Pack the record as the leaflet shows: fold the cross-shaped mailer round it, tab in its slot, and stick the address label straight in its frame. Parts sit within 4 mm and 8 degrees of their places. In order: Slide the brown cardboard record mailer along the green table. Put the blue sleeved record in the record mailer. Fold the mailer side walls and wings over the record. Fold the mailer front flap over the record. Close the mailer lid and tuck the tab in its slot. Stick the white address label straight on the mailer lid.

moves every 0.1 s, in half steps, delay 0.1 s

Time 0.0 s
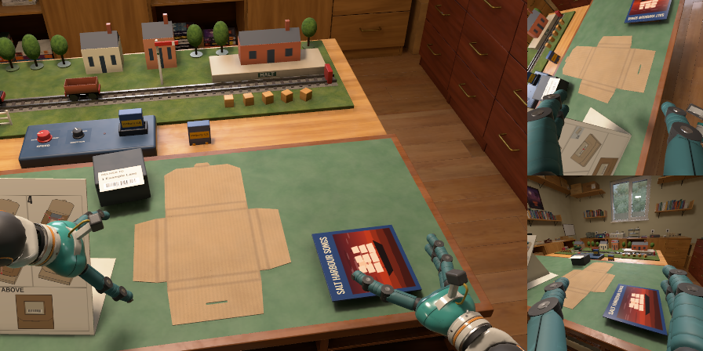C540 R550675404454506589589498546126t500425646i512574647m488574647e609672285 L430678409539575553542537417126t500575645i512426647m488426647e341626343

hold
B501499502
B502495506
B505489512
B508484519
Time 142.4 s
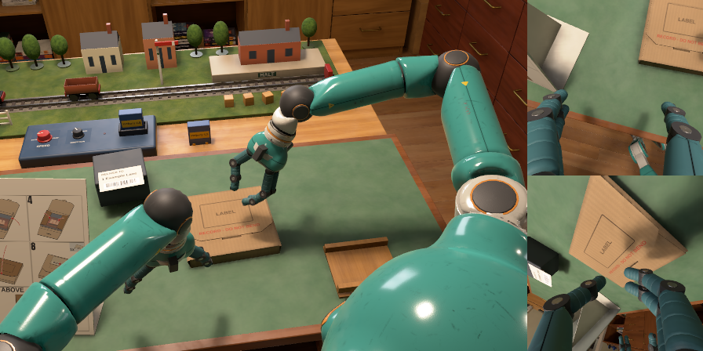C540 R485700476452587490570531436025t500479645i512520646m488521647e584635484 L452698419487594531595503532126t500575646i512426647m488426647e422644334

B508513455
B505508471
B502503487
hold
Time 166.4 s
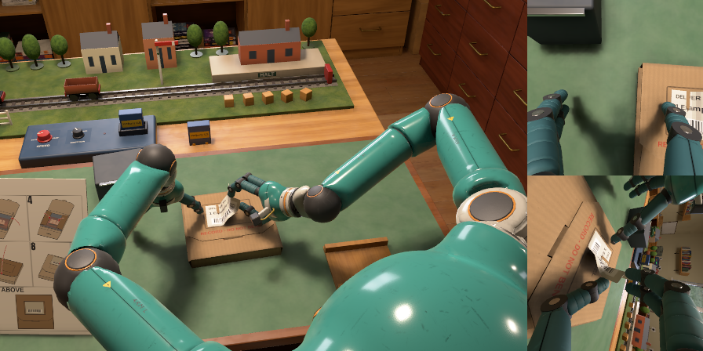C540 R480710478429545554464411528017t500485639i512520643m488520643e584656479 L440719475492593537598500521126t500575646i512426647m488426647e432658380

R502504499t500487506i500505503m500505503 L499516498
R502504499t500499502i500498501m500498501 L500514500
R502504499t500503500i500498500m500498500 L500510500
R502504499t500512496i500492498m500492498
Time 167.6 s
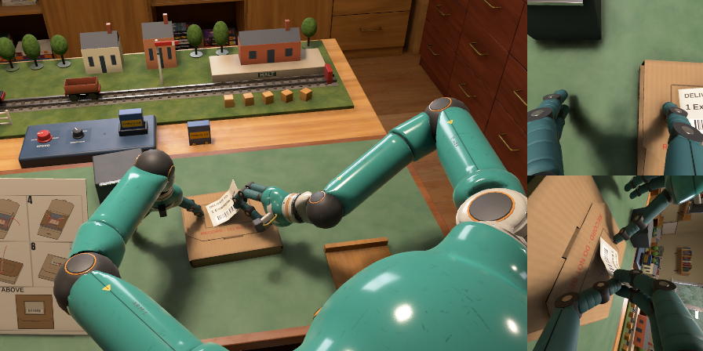C540 R482712477429545554464411528000t500499637i512506642m488506642e584658479 L440721474494593537598498521126t500577645i512426647m488426647e431660379

R502510499t500502501i500496499m500496499 Lt500496502
R502506499m500495499 Lt500495502
Rt500504499i500494498m500494498
Lt500495502
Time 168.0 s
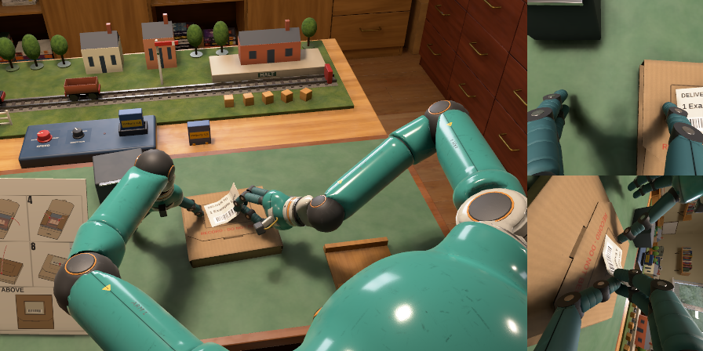C540 R482714477429545554464411528000t500498640i512506644m488506643e585660479 L440721475494593537598498521126t500576645i512426647m488426647e431660379

R500500500t500504499
Ri500494498m500494498
Rt500505498
Ri500493498 Lt500495503
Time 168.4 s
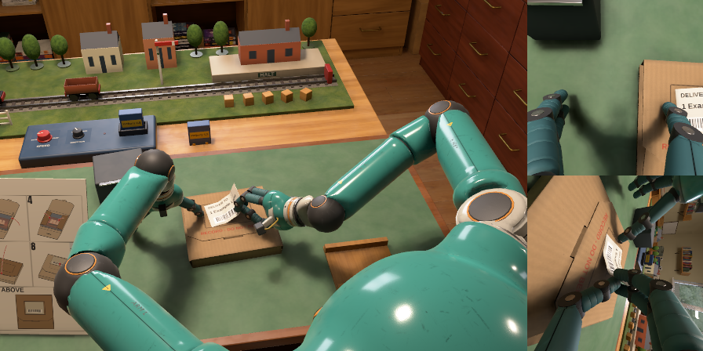C540 R482714477429545554464411528000t500499641i512506644m488505644e585660479 L440721475494593537598498520126t500576645i512426647m488426647e431660379

Ri500493497m500493497 Lt500494503
R497500500500502500500t500506498e490494501
R496500498500506500500i500493497
R496500495500506500500
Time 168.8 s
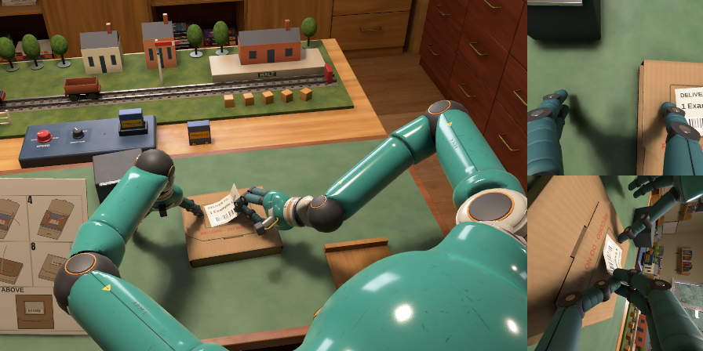C540 R482714477429545554465411528000t500499641i512505645m488504644e584659479 L440721475494593537598498520126t500575646i512426647m488426647e431660379

R497500497499506498500t500506497m500493497
R497500497499506498500i500492497
R495500497502506499500
R495500497500506500500t500506497m500492497
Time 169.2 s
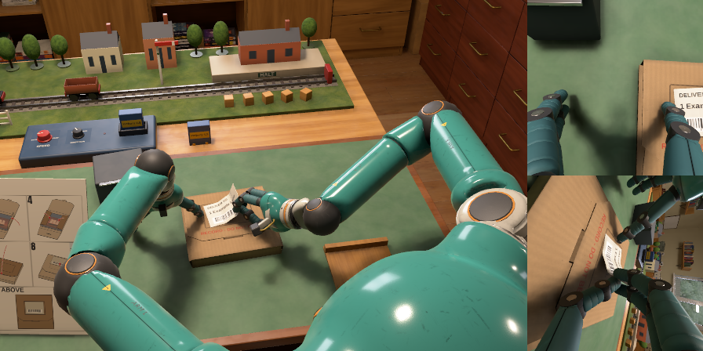C540 R482714476432546558466411530000t500499641i512505645m488504645e581660479 L440721475494593537598498520126t500575646i512426647m488426647e431660379

R496498498500506500500
R497500497500506500500t500507497 Lt500494501
R495500497500506500500
hold
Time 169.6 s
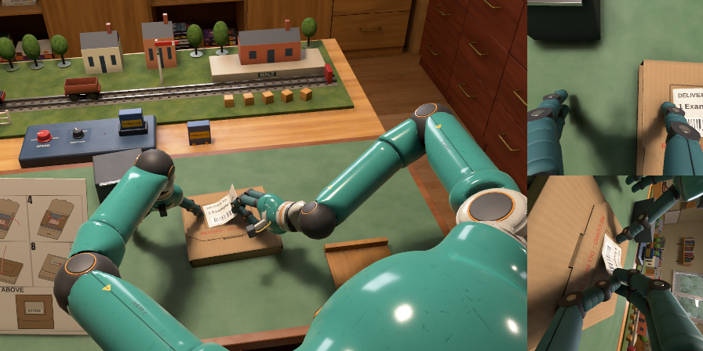C540 R481714475435546561467411531000t500499642i512505645m488504645e578661478 L440721475494593537598498520126t500575646i512426647m488426647e431660379

Ri500491496m500492496
hold
R500500500
Lt500494503
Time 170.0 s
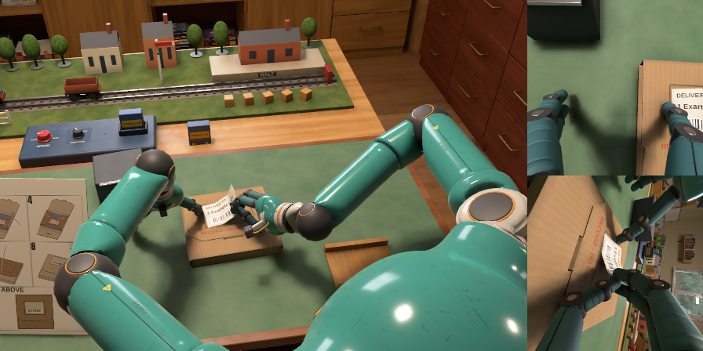C540 R481714475436546562467411532000t500499642i512505645m488504645e576662478 L440721475494593537598498520126t500575645i512426647m488426647e431660379

L499502498
L500494500
L501486502
R500500497 L506480500
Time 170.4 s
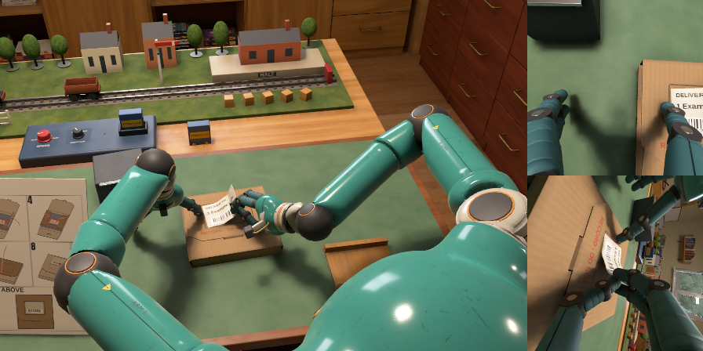C540 R481714475436546562467411532000t500499642i512505645m488504645e576662478 L441721474493593537598499521126t500573646i512426647m488426647e431659379

L517484504t500503499
R500502497 L524492506t500505498
R500502497 L525500508
L521504506
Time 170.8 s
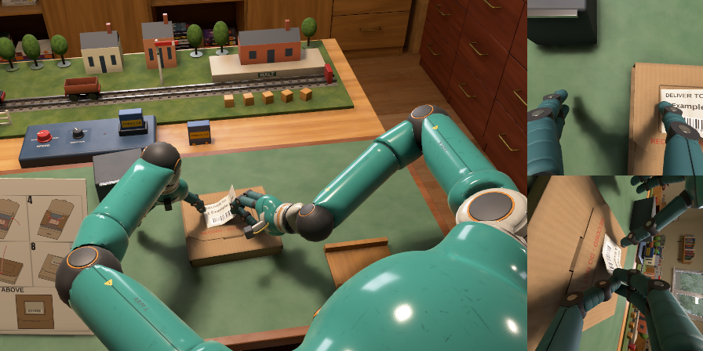C540 R481714474436546562467411532000t500499642i512505645m488504645e576662478 L444718475492593537598500521126t500572647i512426647m488426647e433658381

L511510504
R500502500 L504512502
L503514500
L501512502
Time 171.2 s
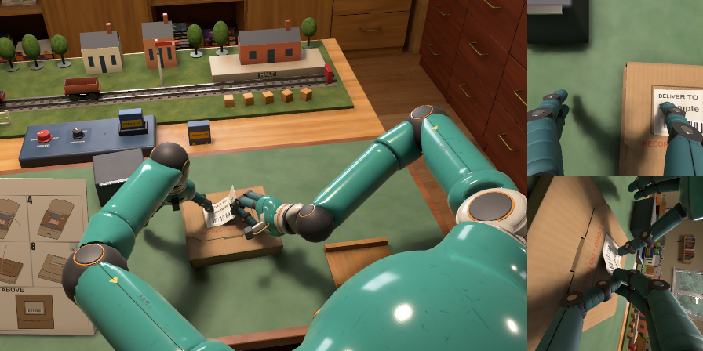C540 R481714474436546562467411532000t500499642i512505645m488504645e576662478 L446719476492593537598500521126t500575646i512426647m488426647e434658382

R500500500 L500508500
hold
hold
L500504500
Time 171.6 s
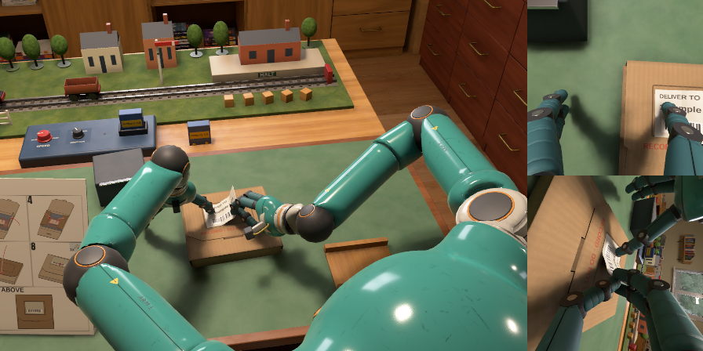C540 R481714474436546562467411532000t500499642i512505645m488504645e576662478 L447721476493593537598500521126t500575645i512426647m488426647e434659382

R500500503 L501504502
hold
R501500504 L500504503
L501504504
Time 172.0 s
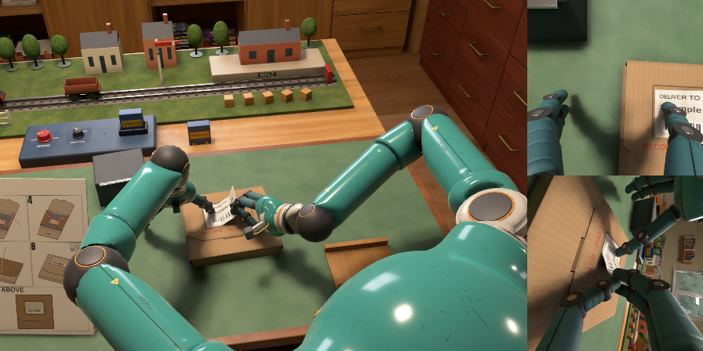C540 R481714474436546562467411532000t500499642i512505645m488504645e576662478 L447721476493593537598499521126t500575645i512426647m488426647e434659382

L501502504
R500500503
hold
Lt500499501
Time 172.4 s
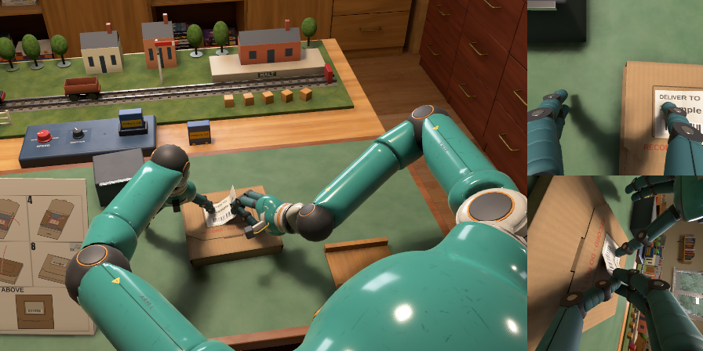C540 R481714475436546562467411532000t500499642i512505645m488504645e577662478 L447721477493593537598499520126t500576645i512426647m488426647e435659383

hold
hold
L500498500
L500494500t500498500
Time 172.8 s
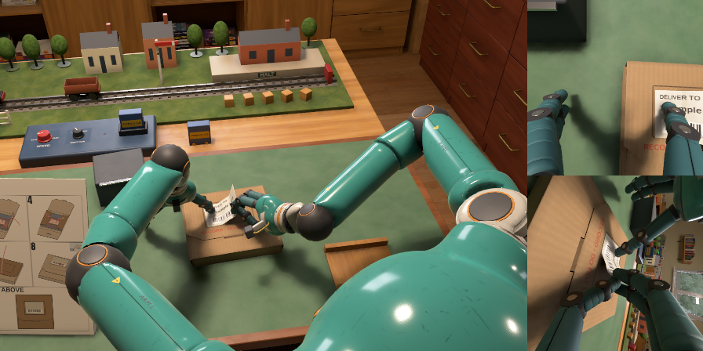C540 R481714475436546562467411532000t500499642i512505645m488504645e577662478 L447721477493593537598499521126t500576646i512426647m488426647e435659383

L500490500t500499500
L500490500
L500494500t500501500
R501500502
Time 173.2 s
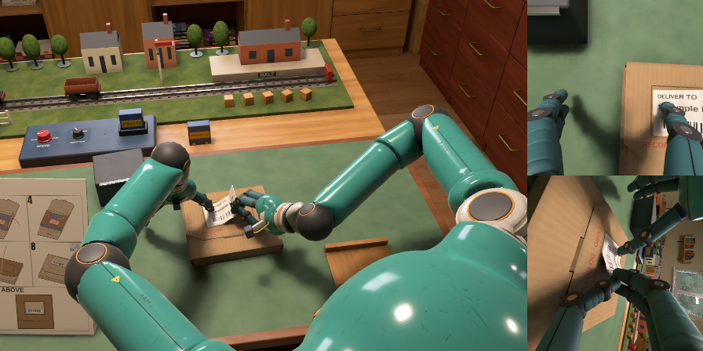C540 R481714475436546562467411532000t500499642i512505645m488504645e577662478 L447719477492593537598500521126t500574646i512426647m488426647e435658383

R503502503
R503502503
hold
hold
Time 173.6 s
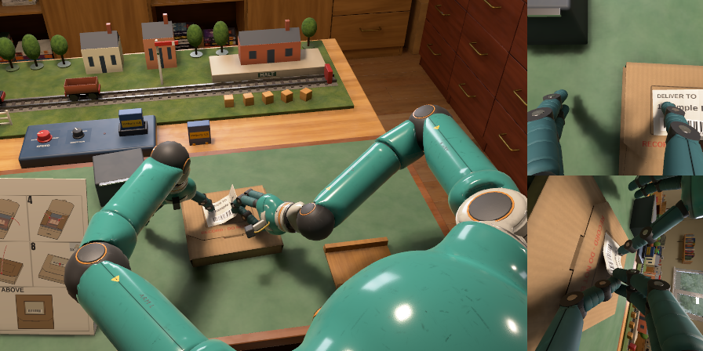C540 R481714475436546562467411532000t500499642i512505645m488504645e577662478 L447719477492593537598500521126t500575646i512426647m488426647e435658383

hold
R500500506 L500496500
R501500510 L500492500
R503500510
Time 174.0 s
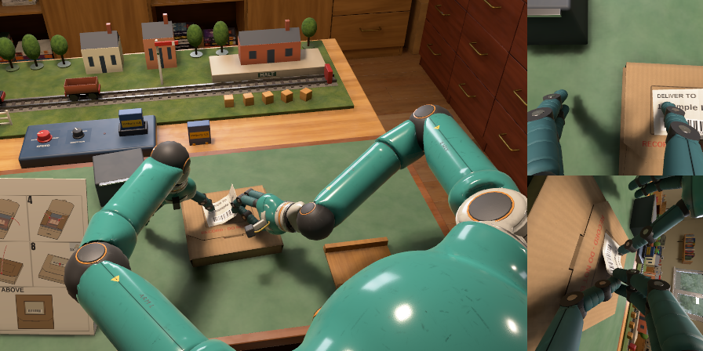C540 R481714476436546562467411532000t500499642i512505645m488504645e578662478 L447719477492593537598500521126t500575646i512426647m488426647e435658383

R506500510
R509500508
R510500502
R509500498
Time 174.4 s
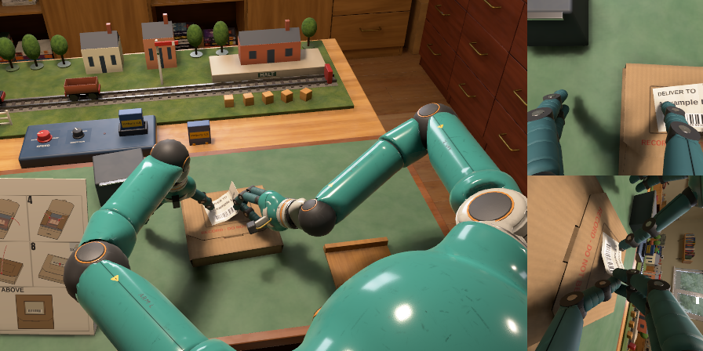C540 R482714478436546562467411532000t500499642i512505645m488504645e580661479 L447718477492593537598500521126t500575646i512426647m488426647e435658383

R509500495
R509500492
R507500489
R504500489e494498500
